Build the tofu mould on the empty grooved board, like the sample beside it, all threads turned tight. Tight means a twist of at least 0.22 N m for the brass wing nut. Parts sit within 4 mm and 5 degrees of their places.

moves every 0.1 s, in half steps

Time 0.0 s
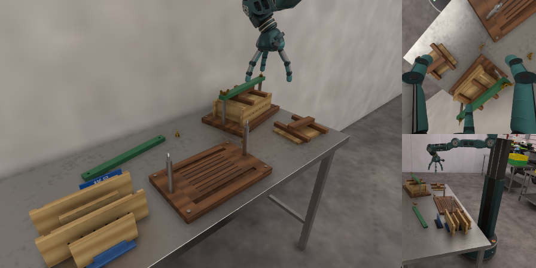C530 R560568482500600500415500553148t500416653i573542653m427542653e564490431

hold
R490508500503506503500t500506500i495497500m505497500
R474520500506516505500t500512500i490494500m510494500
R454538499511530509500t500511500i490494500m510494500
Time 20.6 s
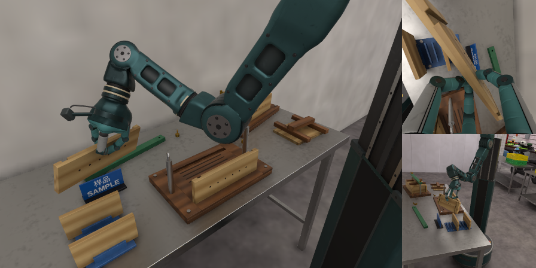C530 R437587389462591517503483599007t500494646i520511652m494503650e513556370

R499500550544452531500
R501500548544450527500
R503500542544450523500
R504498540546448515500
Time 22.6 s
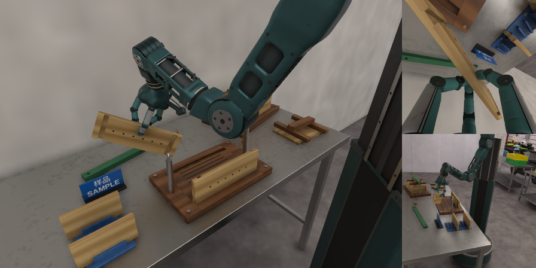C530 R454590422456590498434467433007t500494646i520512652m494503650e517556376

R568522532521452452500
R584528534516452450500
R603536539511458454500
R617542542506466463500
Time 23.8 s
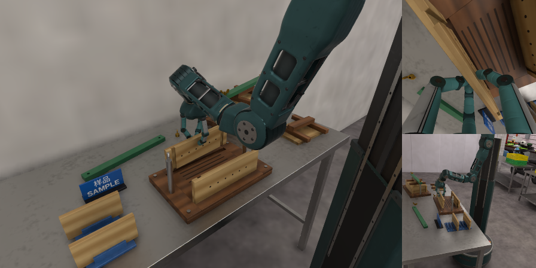C530 R494610437500600500462500408007t500494646i520512652m494503650e532562372

R500498500
hold
R498500501497500499500
R496500502490502498500
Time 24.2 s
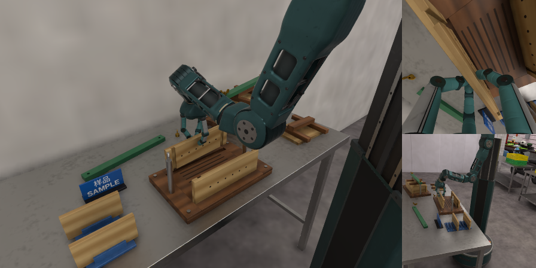C530 R494610437500600499462499408007t500494646i520512652m494503650e532562373

R494502502488502498500
R497510503491502499500
R500516500494502500500
R500516500
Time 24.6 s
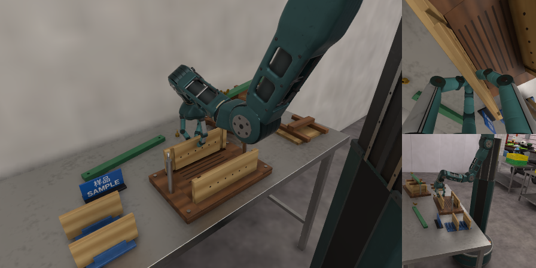C530 R494612437500600493460493408007t500494646i520512652m494503650e530561376

R500514500
R500512500
R500514500
R500518500
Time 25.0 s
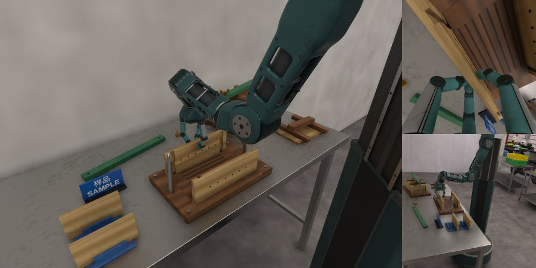C530 R493615437500600493460493408007t500494646i520511652m494503650e530561376

R500516500
R500508500
R500502500
hold
hold
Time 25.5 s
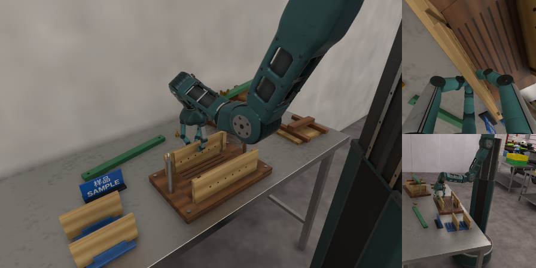C530 R493617437500600493460494408007t500494646i520512652m494503650e530561376

Rt500512492i465480475m527485476
R500500500t500499499i479488488m510494490
Rt500483505i498499498m489506500
Rt500478506i505503500m481511502
Rt500477506m479512503
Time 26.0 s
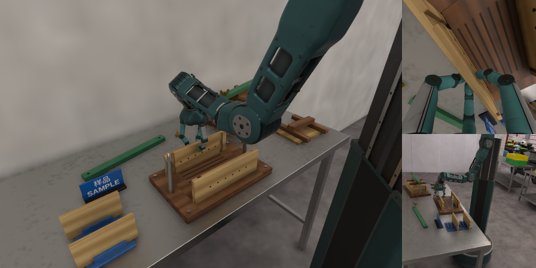C530 R494617437500600493460493408022t500481650i520512652m487507650e530561376

Rt500488503i506504501m483510503
Rt500497501i503501500m494503501
R500490500i501500500m500500501
R502472499t500502500m503498500
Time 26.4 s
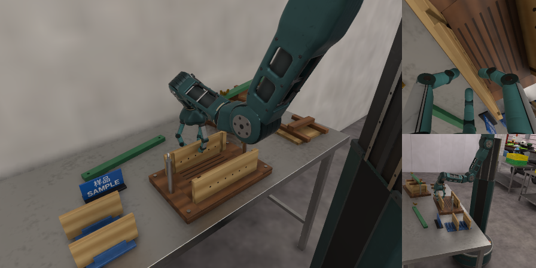C530 R493616437500600493460494408044t500470653i525515652m473516653e530561376

R493452494498502501500
R478440483498508505500
R452442468497518512500
R423458446493528520500
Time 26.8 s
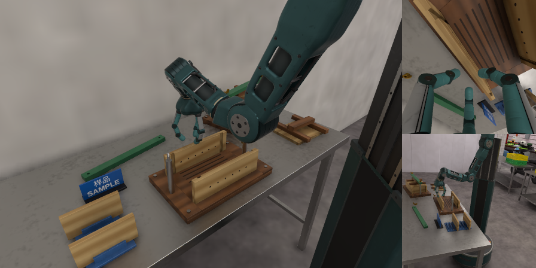C530 R490607435497600492457492410041t500471653i525515652m475514653e528560376

R399470430491536525500
R391476422491542530500
R391480418491544534500
R397486415490546537500
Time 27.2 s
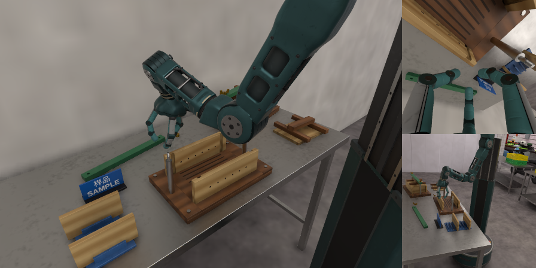C530 R467600419473596491436475428041t500471653i525515652m475514653e522559373

R405490414489550540500
R417496418486552539500
R431500423483554537500
R443502431479554533500
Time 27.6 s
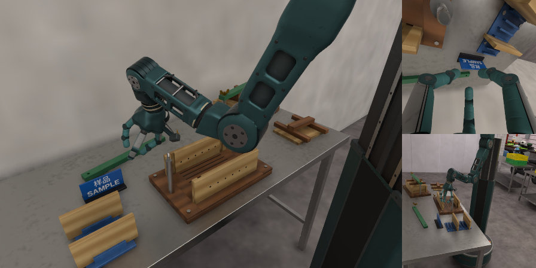C530 R448598402446584498424451457041t500471653i525515652m475514653e522560367

R456504438475554528500
R468506444473556522500
R476508449470556517500
R483508451468556511500
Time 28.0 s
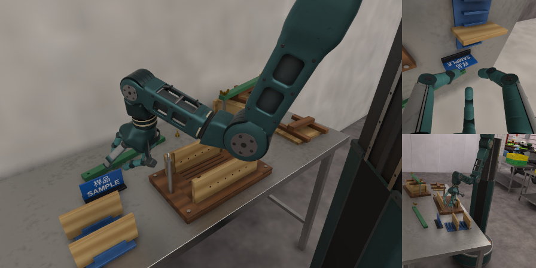C530 R441599390434575508425434498041t500471653i525515652m475514653e524562362

R488508451466556508500
R492510451467556503500
R493510453467556499500
R496508454465556495500
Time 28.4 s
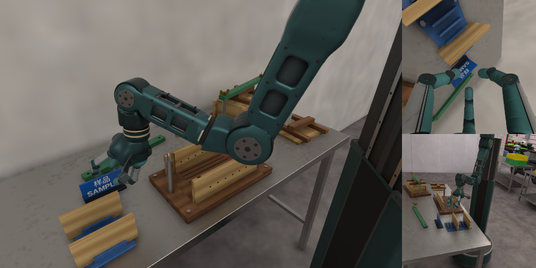C530 R439601380437576517434437541041t500471653i525515652m475514653e525562360

R498506453466556492500
R499506452467556488500
R501508452466556486500
R501508452467558484500
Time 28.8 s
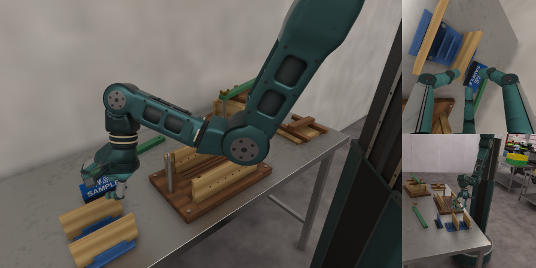C530 R439603370451585520455455577041t500471653i525515652m475514653e522561358

R504508453468558481500
R504508453469558478500
R507508454471558478500
R507510454471558478500
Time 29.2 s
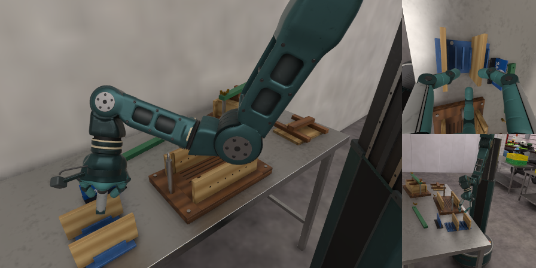C530 R440605360472594517487479597041t500471653i525515652m475514653e518560357

R507514454473558477500
R507516454472558475500
R505516456475554476500
R506514467481544482500
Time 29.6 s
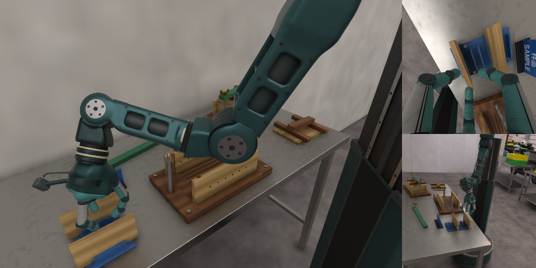C530 R442608350494600505525496597041t500471653i525515652m475514653e515559357

R504510479488530488500
R504504490493516494500
hold
R500500500500500500500
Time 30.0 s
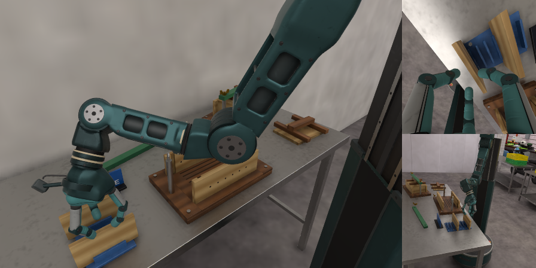C530 R443609347500600500538500592041t500471653i525515652m475514653e515559356

hold
hold
R501514502
R499530503
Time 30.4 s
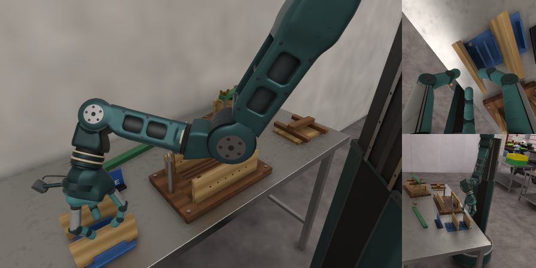C530 R443609347500600500538500592041t500471653i525515652m475514653e515559356

R499542503
R499542503
R501538502
R500532500
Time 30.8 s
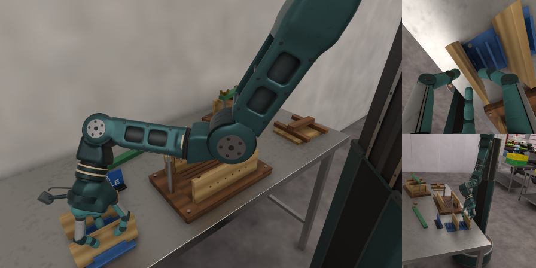C530 R443619348500600500538500593041t500471653i525515652m475514653e515559356

R500518500
R500506500
hold
hold
Rt500506500i496498500m505497500
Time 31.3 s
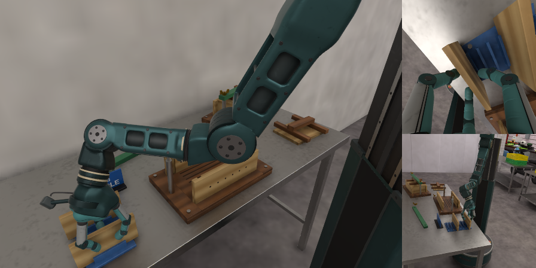C530 R443621348500600500538500592041t500471653i525515652m475514653e515559356

hold
Rt500506500i496498500
Rt500506500i496498500m505497500
Rt500506500i496498500m505497500
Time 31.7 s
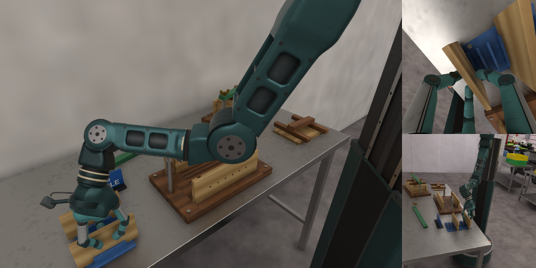C530 R443621348500600500538500592027t500480653i521512652m481511653e515559356

Rt500506500i496498500m505497500
Rt500506500i496498500m505497500
Rt500506500i496498500m505497500
Rt500506500i496498500m505497500
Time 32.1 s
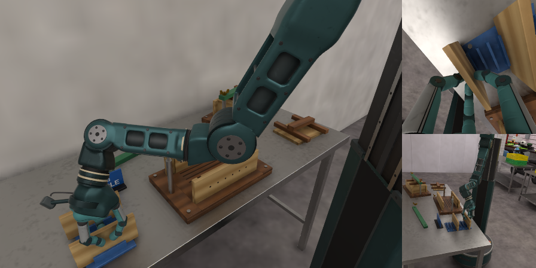C530 R443621348500600500538500592016t500486653i517510653m487508653e515559356

Rt500501500i499500500m505497500
Rt500500499m506497499
Rt500499499m506497499
Rm506496499
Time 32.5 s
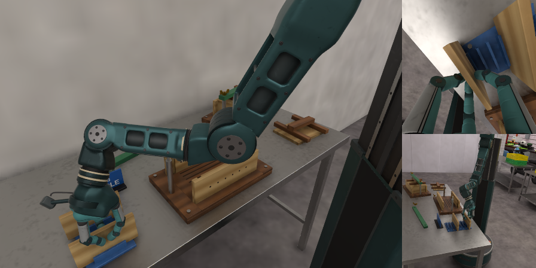C530 R443621348500600500538500592013t500487653i518510653m491505653e515559356

Rt500501500i497498499m502499499
Rt500512494i483490491m515491490
Rt500523487i470483480m527484477
Rt500528481i463478470m534480467
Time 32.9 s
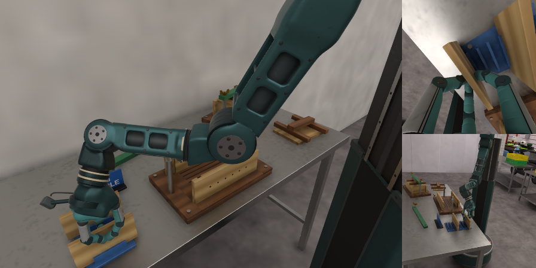C530 R443621348500600500538500592005t500493650i517510653m494503651e515559356

Rt500524483
R500496500
R500490500t500522484m532482469
R500478500
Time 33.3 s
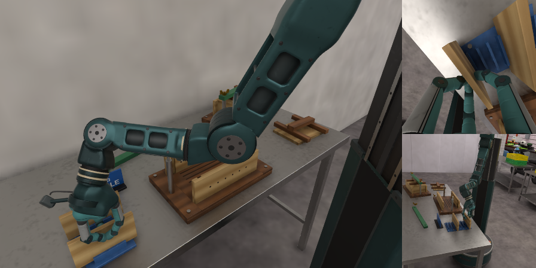C530 R443620348500600500538500592004t500494649i517510653m495503651e515559356

R500462500
R506444508500504500500
R516430523499512498500
R530420546498526496500
